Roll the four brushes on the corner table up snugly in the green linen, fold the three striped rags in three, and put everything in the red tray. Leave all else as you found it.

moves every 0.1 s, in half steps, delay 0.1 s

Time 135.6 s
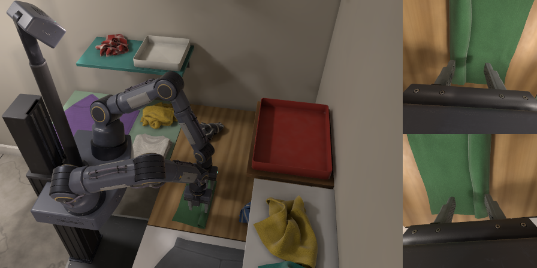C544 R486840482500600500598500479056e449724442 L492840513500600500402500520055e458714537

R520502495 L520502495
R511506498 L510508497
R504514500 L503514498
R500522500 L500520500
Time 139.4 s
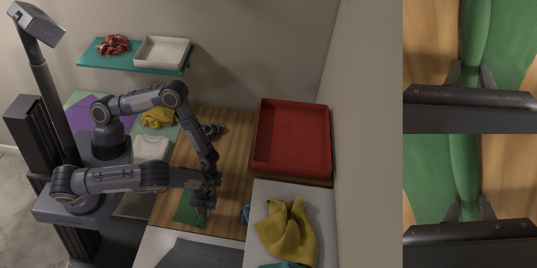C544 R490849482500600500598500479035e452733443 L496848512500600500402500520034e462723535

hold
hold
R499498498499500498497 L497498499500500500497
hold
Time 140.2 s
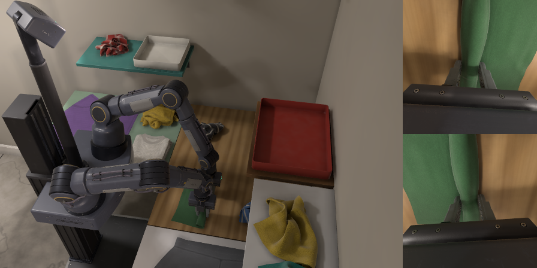C544 R489848482500600500598500480032e452732443 L495848512499600501402499520032e462723535

L502500499499502498497
L500500500
R497500499500500500497 L498500501500500500500
hold
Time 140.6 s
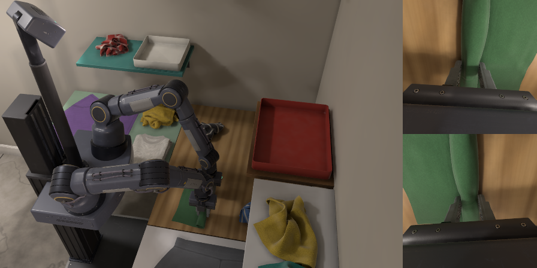C544 R490848482500600500598500480032e452732443 L496848512500600500402500521031e462722535

hold
L498502501500500500497
hold
hold
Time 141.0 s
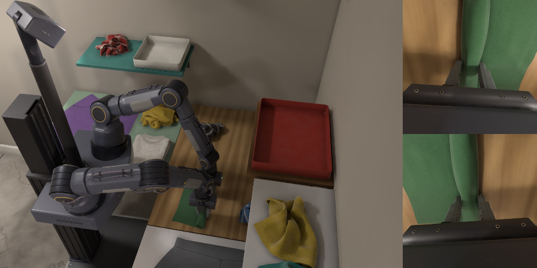C544 R490848482500600500598500480031e452732443 L496848512500600500402500521031e462722535

R497502499500500500497
hold
hold
hold
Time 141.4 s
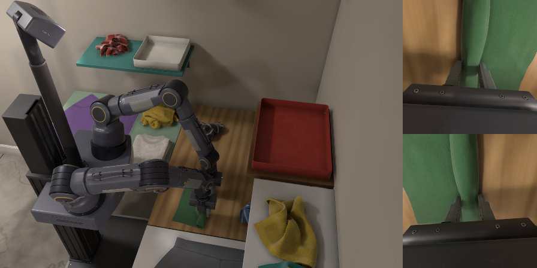C544 R490848482500600500598500480031e452732443 L496848512500600500402500521031e462723535

hold
hold
hold
hold
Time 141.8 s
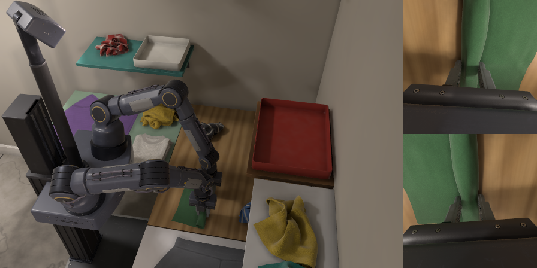C544 R490848482500600500598500480031e452732443 L496848512500600500402500521031e462723535

hold
hold
Le498502489
Le494500475
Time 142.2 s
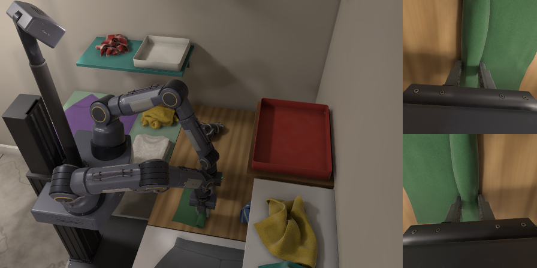C544 R490848481500600500598500480031e452732443 L496848512500600500402500521031e462723535

Re501510495 Le491500466
Le490502464
Le489502462
Le489502462
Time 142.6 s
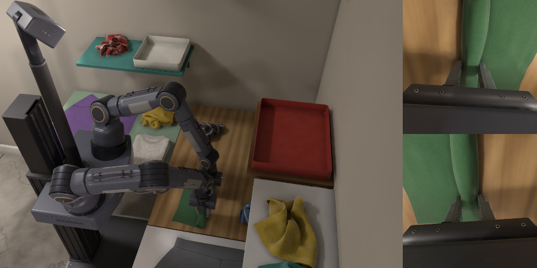C544 R490848481500600500598500480031e452733442 L496848512500600500402500521031e460722530

R498504501499500494500 L498502501498500492500
R498504501497500483500 L498502501497500483500
R498502501494500478500 L497500502496500479500
R497502499495500477500 L497500502495500477500
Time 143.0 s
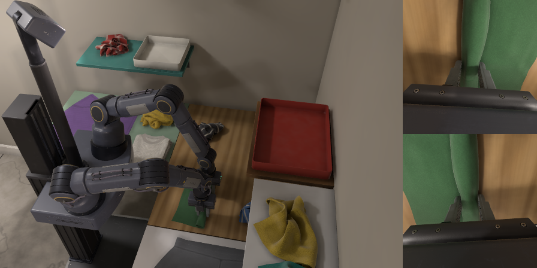C544 R490848481506600499598494480031e452730444 L496848512506600499402506521031e458720525

R497500499494500475500 L496500500494500475500
R496500500494502475500 L496498500495500477497
R496500500495502477497 L494498501495500477500
R496502500495500477497 L494498501495500477497
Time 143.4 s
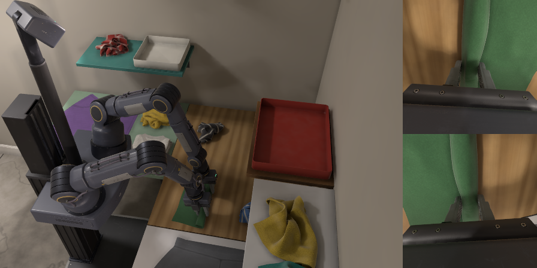C544 R490847482522597495595477480030e449722456 L496847512522597495405523520030e455717522

R496502500494500478497e462490638 L495498503496500479497
R492504498494500483500e459502630 L497498502496500481500
R491504496494500487497e487506548 L497498502497500483497
R495502499495500484497e516508469 L496498500497500483500
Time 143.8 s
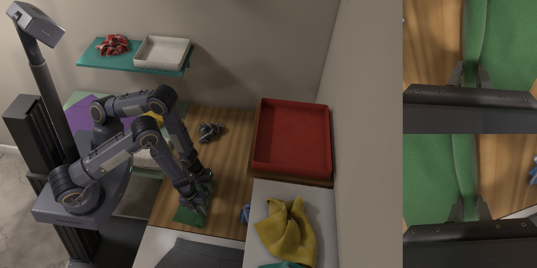C544 R489847482537593492591462481024e442719481 L495847512537593492409538519025e453717519

R497500499496500479497 L495498499498500480497e499510487
R498500501497500476500 L496498500495500477500
R498498501496500474500 L496496500495500477500
R498500501496500481500 L496496500497500483500
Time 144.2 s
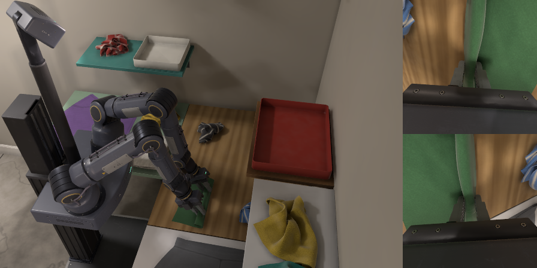C544 R488846482549587489585450482019e445720474 L495846512550586490416551518019e453718516

L497498499498500492500
R498502501
hold
R498498501
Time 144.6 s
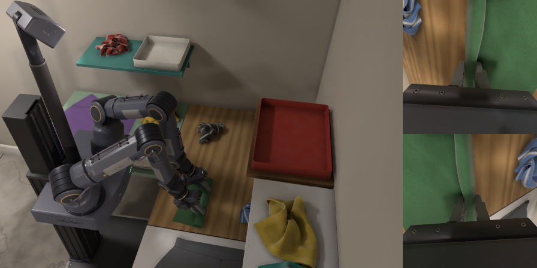C544 R488846482556582488580443483019e446722473 L494846512556582488420557517019e453720514

hold
hold
hold
hold
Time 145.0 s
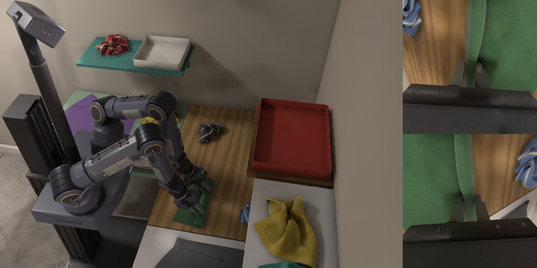C544 R488846482556582488580443483019e446722473 L494846512556582488420557517019e453720514

R497500499497500488500 L498498501497500488500
R496500500495500477500 L497498502495500477500
R494498501494500471500 L496498500495500473500
R496500500494500471500 L496498500495500473500
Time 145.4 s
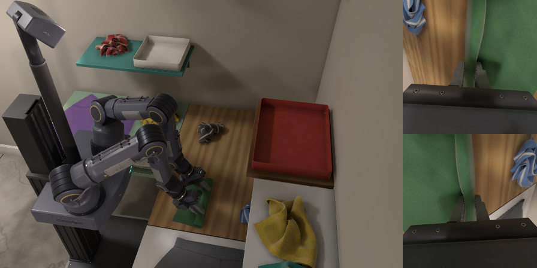C544 R488846482562577486575436484019e447724473 L494846512563577487425564516019e453723512

R496500500495500473500 L496498500494500471500e515548491
R496500500495500473500 L496498500492500472500e525550511
R496500500495500473500 L495498503493500474500e528548518
R494500501495500477500 L495498503495500477500
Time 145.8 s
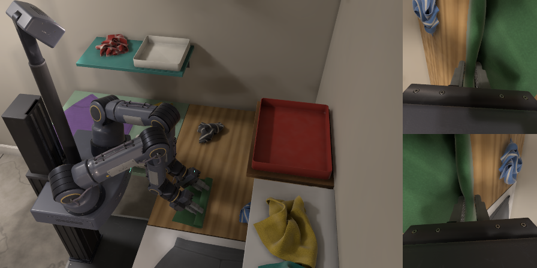C544 R487845482577562484560421487018e448732479 L493845512577562484440579513018e456732510

hold
R497502499500500496500 L498500501500500496500
hold
hold
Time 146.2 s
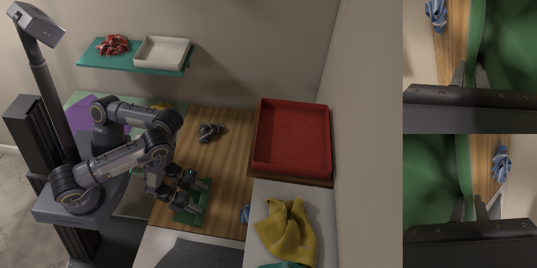C544 R487845482583553482551415489019e448737482 L493845513583553482448585511018e457738510

hold
R500498500498500501504 L500498500500500500504
R500496500498500501507 L502494499500500500507
R502492499 L502492499
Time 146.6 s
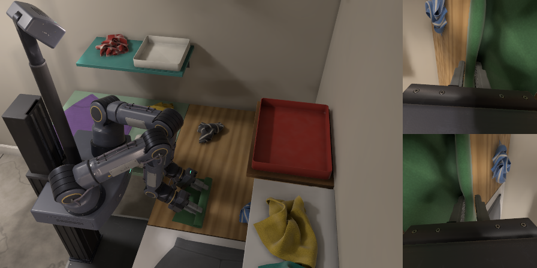C544 R487845482583553482551415489019e448737483 L493845513583553482448585511019e457738510

R501492497 L501492502
R497496490 L501494509
R495498484 L503496517
R493498474 L504498526
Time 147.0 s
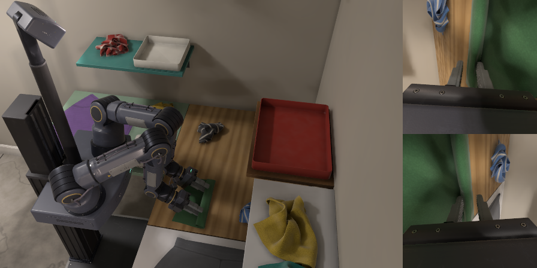C544 R487844481583553482552415489026e448736482 L494843514583553483448585511025e457736511

R492498463 L505500535
R488498458 L506500541
R490500460 L508498540
R492500467 L507498531
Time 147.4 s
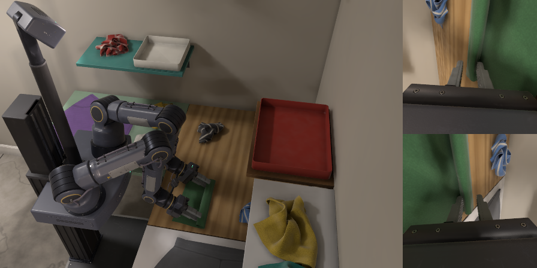C544 R485843473583553482552415489026e449736478 L495843521583553482448585511025e460737515

R493498481501500502504 L502498520500500500504
R485492490503500505500 L491494512500500504500
R477486500502500508508e493474500 L479488508501500509508
R473484505502500511500 L473482505502500511500
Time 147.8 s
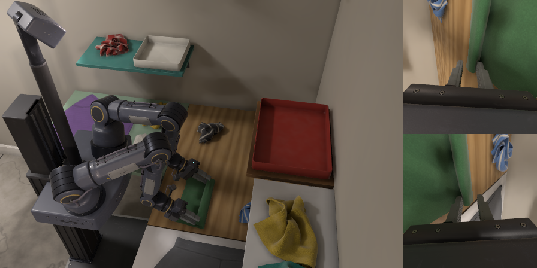C544 R483843470582555483554416488033e450735475 L495843525582555482446584511027e461737518

R475482506503500512504 L473480505503500512504
R485484507504500521500 L484484500505500520500e485442514
R497486507505500527504 L494488494508500528504e479428520
R502488508507500531500 L498488489508500533500
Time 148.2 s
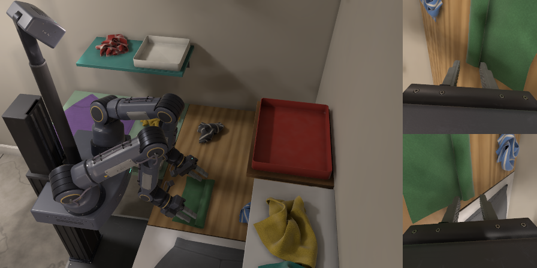C544 R479839471574565484564424487042e448726473 L491839526574565484436576514041e459727520

R505490511508500533504 L496488486508500533504
R504490514506500534500 L497490483507500531500
R505492516505500532504 L497492483505500532504
R504494514505500532500 L500494484506500534500
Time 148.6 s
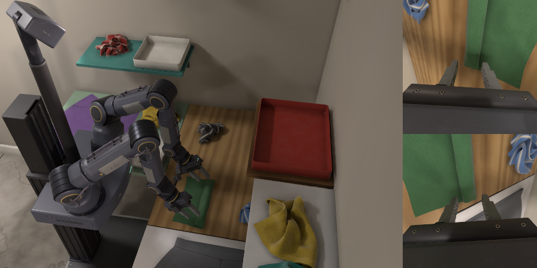C544 R480838473556582488580442483050e443714468 L491837523557581488420558517049e453713523

R500498512506502534500e464476564 L499496487508498533500
R500502512508502533500e452496618 L499498487507500531500
R503502512509500530500 L498500489507500531500
R508498514509498530500 L499502494507500531500
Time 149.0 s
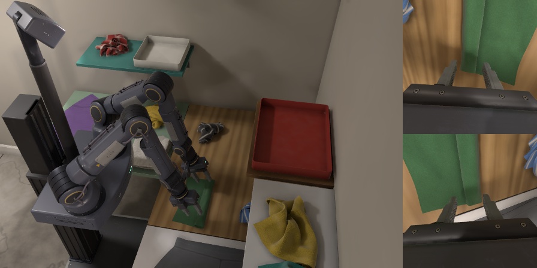C544 R481838476535593492591464480050e435709482 L491837519536593492409537519049e450707526

R509496511510500532500 L500502493506500534500
R505502504507502535500 L502504492507500535500
R503506501507500535500 L501504490507500535500
R501506502507500535500 L499504491507500535500
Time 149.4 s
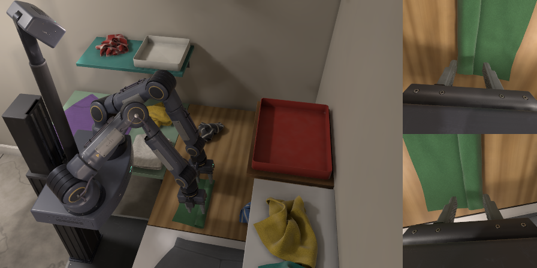C544 R483838478513599498597487479050e429720503 L492838518513599497403513521049e452708530

R502504503507500535500 L500504493507500535500
R499502503504500526500 L500502496506500525500
R497500499
L495498499501500502500
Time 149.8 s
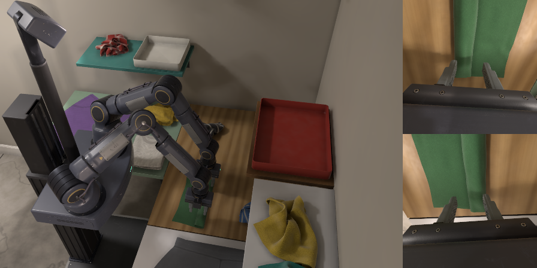C544 R484839479491600501597509480050e435727501 L492839517492600502403492521049e456714531

hold
R500498500502500499489 L500498500500500500489
R503500501 L503500498499500498500
R507502500500500496477 L506502494500500496477
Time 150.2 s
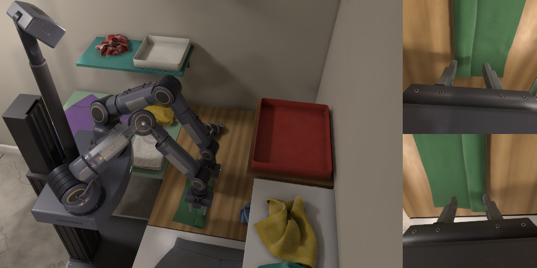C544 R484838479492600502597508479050e435727500 L492838517492600502403491521049e456714531

R511504503499500494500 L508504490499500494500
R514504503499500494473 L512504488499500494467
R516504504499500494500 L512504488499500494500
R515506502499500494491 L513504490499500494487
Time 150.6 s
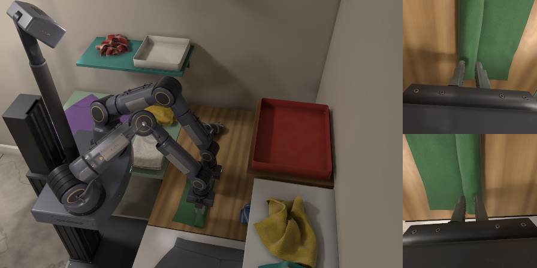C544 R487840480495600501598505479016e435728501 L494840515495600501402495521015e457715530

R513506502499500494500 L511506491499500494500
R510506501499500494500 L508508493499500494500
R507508500 L504508495500500496500
R504512500 L503510498
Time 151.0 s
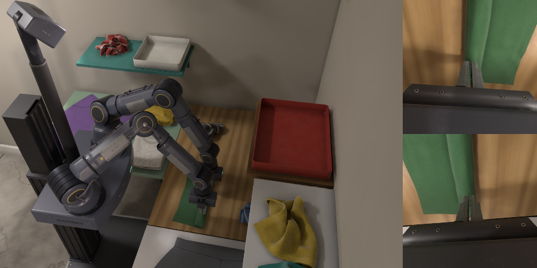C544 R490841480500600500598500479003e435730501 L497841513499600500402500521003e457716529

R502516499 L503514498
R502516499 L502516499
R500516500 L500516500
R499514498 L500514500
